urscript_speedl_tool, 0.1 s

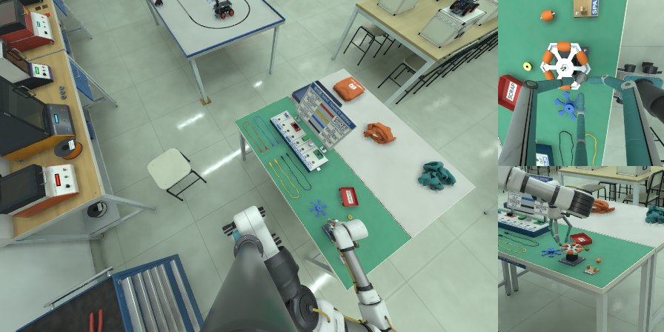R 496 1066 7, 13 99 1, -99 13 -2, 34, tips 0 -23 199, 20 12 199, -20 11 199. Base. Camera 1183, 0 93 37, 100 0 0

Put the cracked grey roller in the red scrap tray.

speedl(in_tool([-0.006, 0.006, 0.037, 0.00, 0.00, 0.00]), a=5)
rq_move(206)
set_thumb([0.000, 0.000, 0.000])
set_index([0.000, 0.000, 0.000])
set_middle([0.000, 0.000, 0.000])
set_base([0.000, 0.000, 0.00])
